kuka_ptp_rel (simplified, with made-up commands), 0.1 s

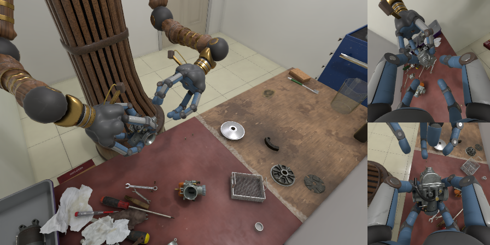R joints 70 34 -70 90 72 -85 53, 679 -288 186, 19 65 -74, 72 -61 -34, 59, tips 0 -41 177, 52 2 177, 1 38 177, -27 1 173. L joints -20 22 7 79 60 -84 15, 682 -169 224, 0 -90 -43, -100 0 0, 82, tips 0 51 179, 51 0 179, 0 -51 179, -50 0 179. Torso joints 486. Camera 1069 -501 711, -45 50 -74, 72 70 3

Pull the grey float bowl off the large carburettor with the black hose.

R: GRIP(44.1)
L: PTP_REL {A1 -0.19, A2 -0.06, A3 -0.02, A4 -0.19, A5 0.16, A6 0.56, A7 -0.56}
L: GRIP(82.0)
